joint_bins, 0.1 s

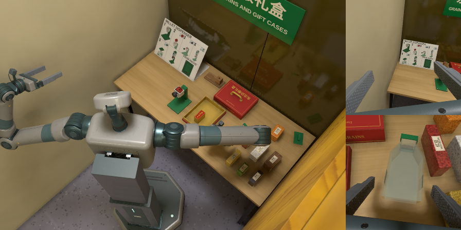R joints 63 81 -125 137 5 -84 -42, 331 -531 78, 37 -50 -78, -80 -60 0, 121. L joints -19 66 91 135 -62 86 25, 335 436 623, 81 -45 -37, -39 -89 24, 128. Torso joints 851. Base. Camera -546 -375 1848, 49 10 -87, 13 -99 -4

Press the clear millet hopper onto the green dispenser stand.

127 126 128 121 128 134 129 240 128 128 128 128 128 128 128 255 128 128 128 128
